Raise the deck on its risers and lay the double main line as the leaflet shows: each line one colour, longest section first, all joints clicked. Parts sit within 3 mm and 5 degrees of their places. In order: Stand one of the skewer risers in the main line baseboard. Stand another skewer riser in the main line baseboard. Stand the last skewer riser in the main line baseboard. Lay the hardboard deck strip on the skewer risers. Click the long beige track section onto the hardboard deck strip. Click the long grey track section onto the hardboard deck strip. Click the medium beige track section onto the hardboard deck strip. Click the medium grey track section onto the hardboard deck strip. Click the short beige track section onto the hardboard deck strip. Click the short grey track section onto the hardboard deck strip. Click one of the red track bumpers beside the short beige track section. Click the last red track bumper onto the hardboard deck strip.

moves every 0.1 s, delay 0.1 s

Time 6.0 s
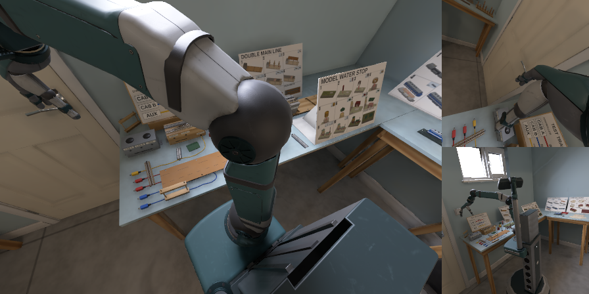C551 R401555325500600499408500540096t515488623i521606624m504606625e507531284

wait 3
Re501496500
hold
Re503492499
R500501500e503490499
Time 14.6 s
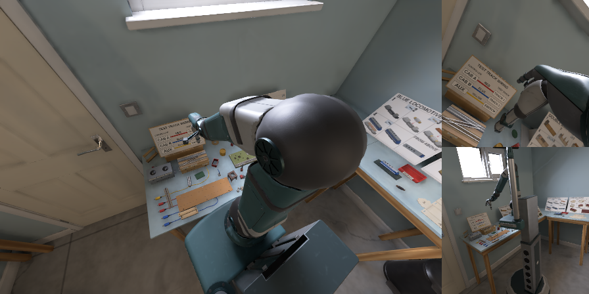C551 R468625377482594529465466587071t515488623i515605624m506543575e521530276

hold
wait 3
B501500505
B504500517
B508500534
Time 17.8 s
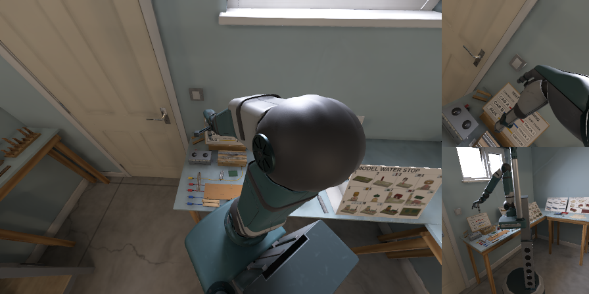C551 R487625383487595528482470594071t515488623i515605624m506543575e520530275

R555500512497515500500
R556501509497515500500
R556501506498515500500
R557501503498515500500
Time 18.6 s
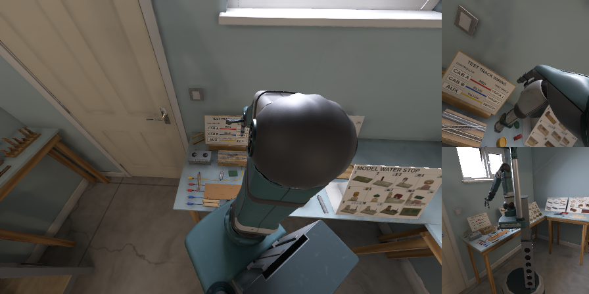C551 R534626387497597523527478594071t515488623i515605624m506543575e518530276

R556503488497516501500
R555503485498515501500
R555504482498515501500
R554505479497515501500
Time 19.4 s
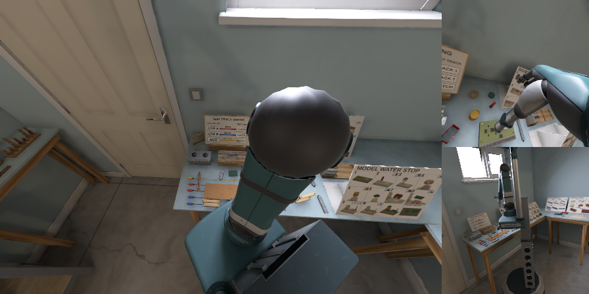C551 R573630372501598518563486576071t515488623i515605624m506543575e519530279

R547509466498515502500
R544509464498515502500
R542510462498515502500
R540512460498515502500
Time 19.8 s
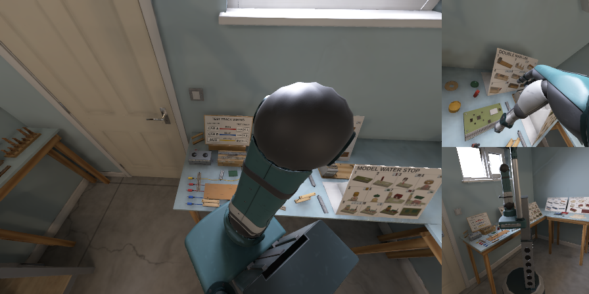C551 R591633359500599515579491560071t515488623i515605624m506543575e521530281

R538514459498515502500
R535517457498515502500
R533519456498514502500
R529522456499514502500
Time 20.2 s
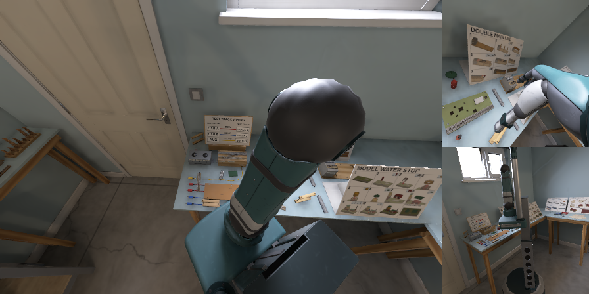C551 R605640342499599513591495542071t515488623i515605624m506543575e525531284

R526525456499514502500
R523531458499513502500
R519535461499511501500
R514537469499509501500
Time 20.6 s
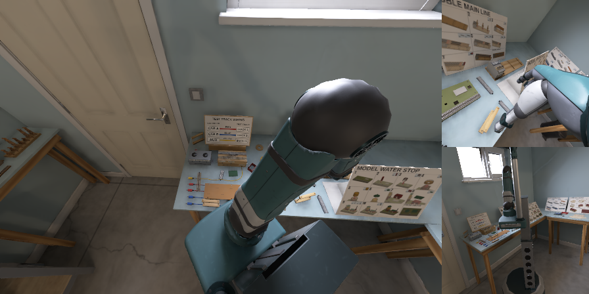C551 R616653324499599512597499522071t515488623i515605624m506543575e538533287

R510536477499506501500
R506532484499504500500
R504527490
R501521494500501500500
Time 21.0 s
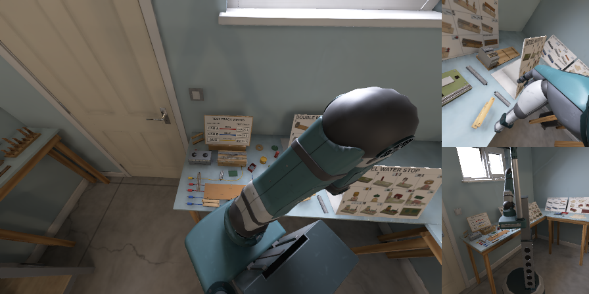C551 R619667317498599512599500516071t515488623i515605624m506543575e552537290

R501515497
R500508499
R500502499500500500500
hold
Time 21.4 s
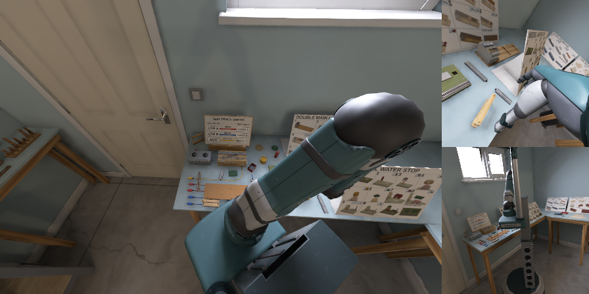C551 R619671317498599512599500515071t515488623i515605624m506543575e556539291

R500500500
hold
hold
hold
hold
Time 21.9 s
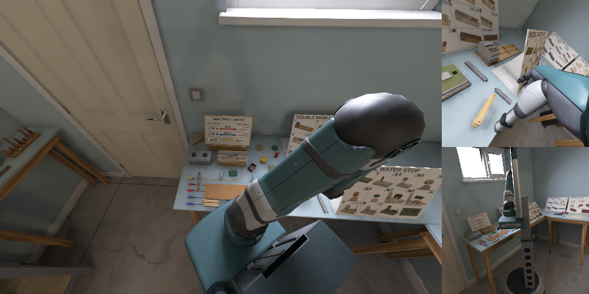C551 R619671316498599512599500515071t515488623i515605624m506543575e556540291

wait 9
R497506505500498500500
R494513510499496500500
R493520512499495500500
R494524512499495500500
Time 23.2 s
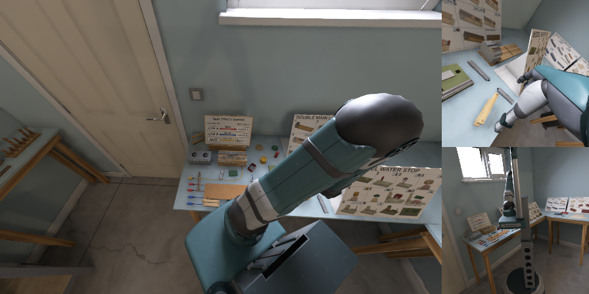C551 R618674318498599511598500518071t515488623i515605624m506543575e558541293

R495527510500496499500
R497528506500498499500
R498529503500499500500
R499528502
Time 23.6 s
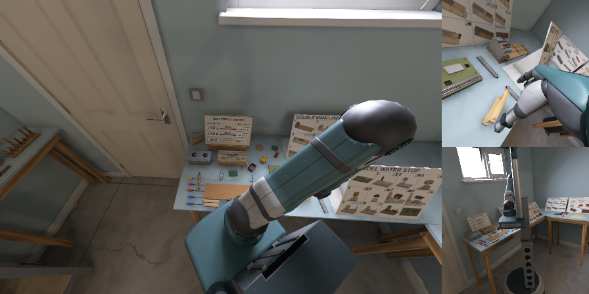C551 R616686322498599510597500524071t515488623i515605624m506543575e570550299

R499524501
R500517500
R500510500
R500505500
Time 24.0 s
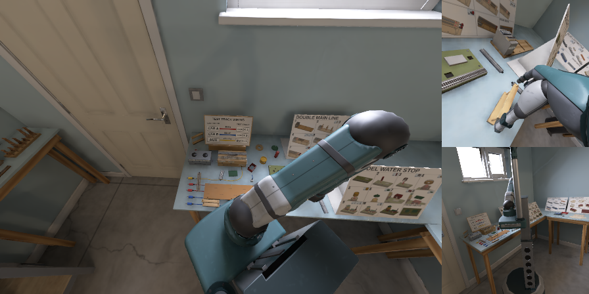C551 R615695323497599510597500524071t515488623i515605624m506543575e576557302

R500502500
hold
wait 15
Rt500505502i500490502
hold
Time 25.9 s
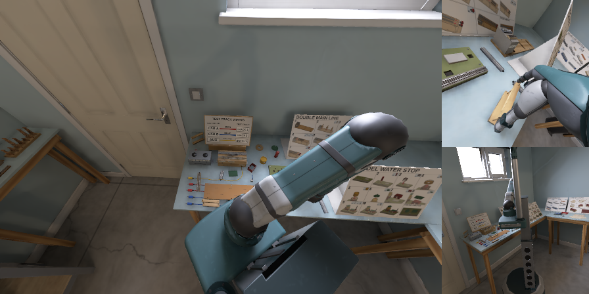C551 R615696323498599510597500524071t515488623i515605624m506543575e577557302

Rt500504501i500491501
Rt500503501i500499500
Rt500510502i500493501m500500498
Rt500517503i500486502m500500497
Rt500521503i501479502m500500497
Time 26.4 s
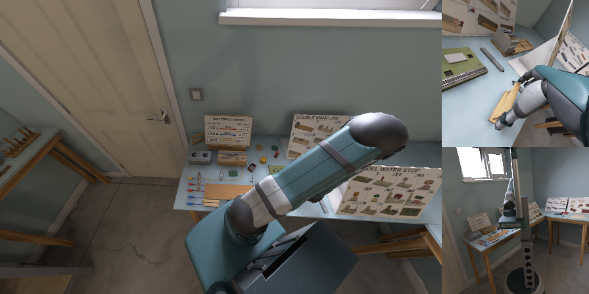C551 R615696323498599510597500524063t515492624i515598625m506543574e577557302

R501498500m500500497
R501495500t500519502i501479502m500500497
R500491500m500500497
R499488500m500500497
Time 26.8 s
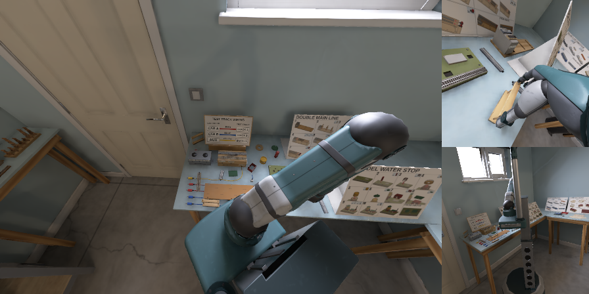C551 R616695323498599510597500524060t515494625i515597625m506543570e575556301

R500485500
R500483500m500500497
R500485500
R500489500m500500497
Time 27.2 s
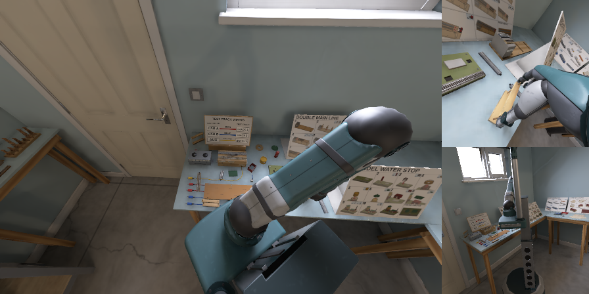C551 R616688323498599510597500524060t515494625i515596626m506543566e570550299

R500494500
hold
Rt501519502m500501498
hold
R500498500
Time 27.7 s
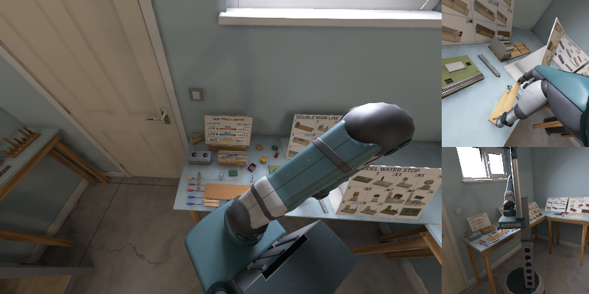C551 R616686323498599510597500524060t515494625i515596626m506544563e569549299

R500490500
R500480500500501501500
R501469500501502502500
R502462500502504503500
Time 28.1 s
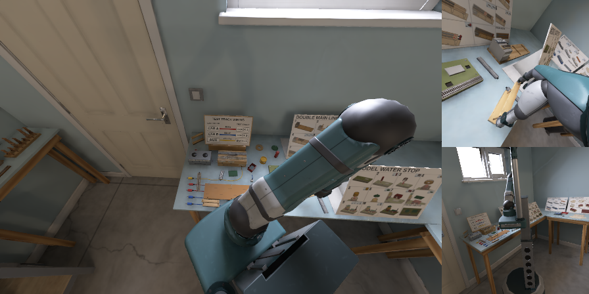C551 R616681323497599510597501523061t515494624i515596626m506544563e565546297

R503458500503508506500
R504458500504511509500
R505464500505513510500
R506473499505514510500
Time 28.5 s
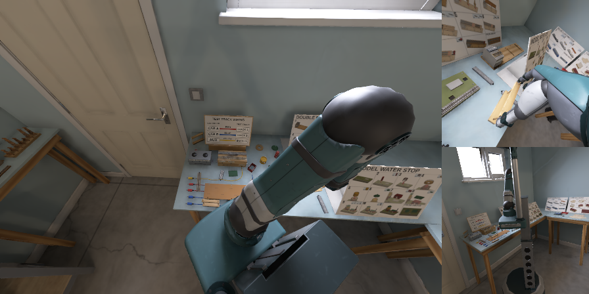C551 R617663323489598516599509511061t515494624i515596626m506544563e550537291

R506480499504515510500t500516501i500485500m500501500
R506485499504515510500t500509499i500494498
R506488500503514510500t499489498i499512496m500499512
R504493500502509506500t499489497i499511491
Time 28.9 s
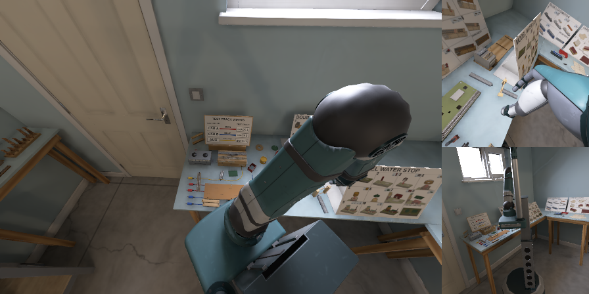C551 R619655323480594526597524490028t516516626i516574626m506545563e544535288

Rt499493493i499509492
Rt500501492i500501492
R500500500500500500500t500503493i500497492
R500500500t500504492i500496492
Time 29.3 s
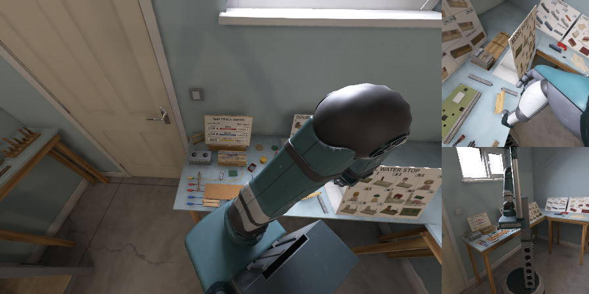C551 R619654323478593529595527485040t515508619i515584616m506544574e545535288

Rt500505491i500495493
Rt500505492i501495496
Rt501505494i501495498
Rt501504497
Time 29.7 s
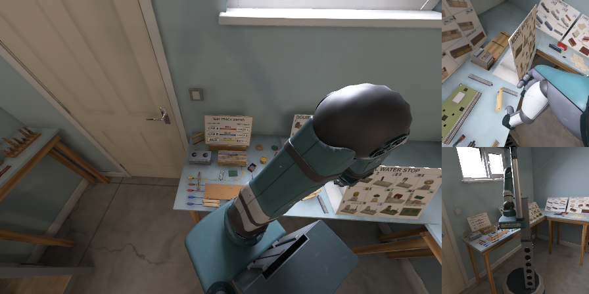C551 R619654323478593529595527485031t515514609i516577608m506544574e545535288

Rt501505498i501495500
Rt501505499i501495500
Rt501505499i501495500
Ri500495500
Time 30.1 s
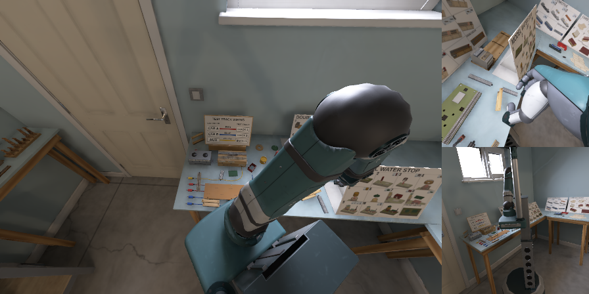C551 R619654323478593529595527485022t517520606i517571608m506544574e545535288

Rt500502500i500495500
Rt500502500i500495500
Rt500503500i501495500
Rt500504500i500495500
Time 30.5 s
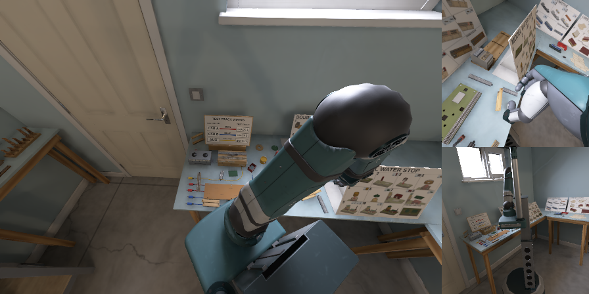C551 R619654323478593529595527485016t517523606i517565608m506544574e545535288

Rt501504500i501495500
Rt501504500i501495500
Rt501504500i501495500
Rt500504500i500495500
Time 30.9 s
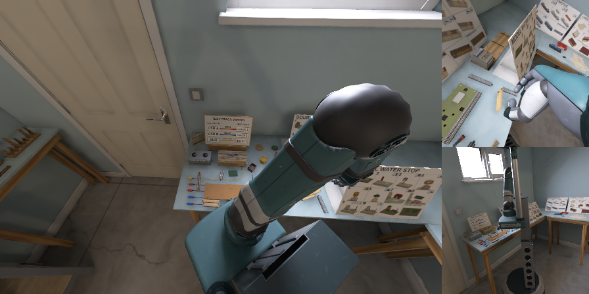C551 R619654323478593529595527485007t518529606i519559608m506544574e545535288

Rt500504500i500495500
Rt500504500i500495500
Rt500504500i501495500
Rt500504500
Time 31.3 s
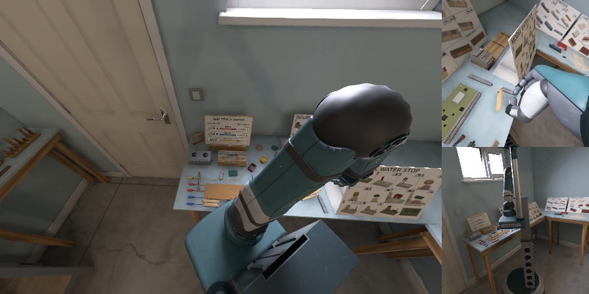C551 R619654323478593529595527485001t518533606i519554608m506544574e545535288

Rt500504500
R501500500500499499500t500492500i498515500
R502500500499497498500t498481502i496525501
R503500499498494496500t498478510i496533514
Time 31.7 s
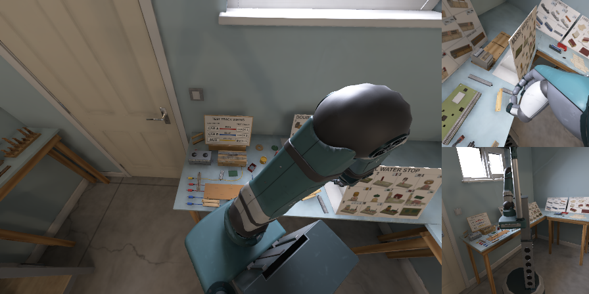C551 R620654323478593528595526486004t518532607i519559608m506544574e545535288

R504500499497491495500t499475516i497536516
R505502499496490493500t500468513i500527511
R506504499496489492500t501475507i501514503
R507507498495488491500t499485500i501507499
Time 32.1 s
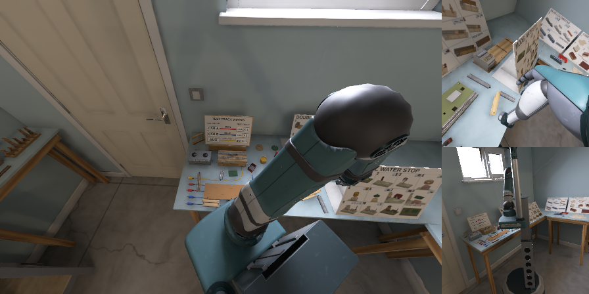C551 R622654322483596521598518498060t516497624i515601624m506544574e545535288

R507511498495487491500
R506518498495488492500
R506528499495489492500
R505535499495490493500
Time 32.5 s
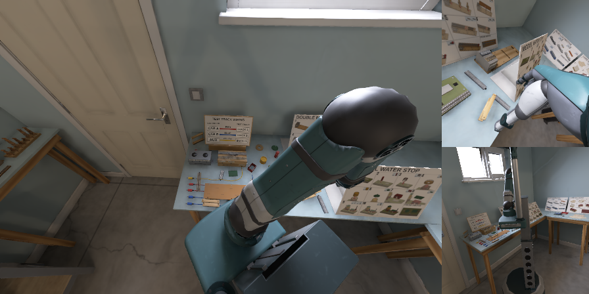C551 R625660321492599511599506515069t515489623i516602625m506544574e549536290

R503536499496493495500t500499500
R502532499498496496500
R501527499
R500522500
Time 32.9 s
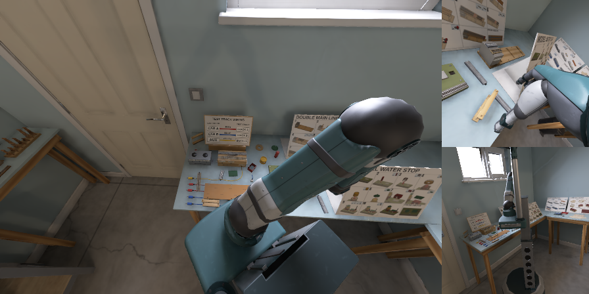C551 R626676320498600506597500524070t515487623i516601625m506544574e564545294

R500516500
R500511500
hold
hold
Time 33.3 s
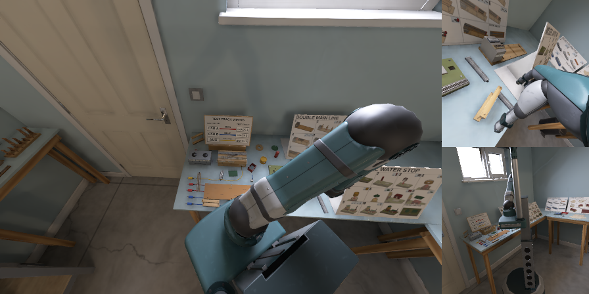C551 R627681321498600506597500524070t515488623i516601625m506544574e568548296

hold
R498504505500498500500
R496509511500497500500
R495514513500496500500
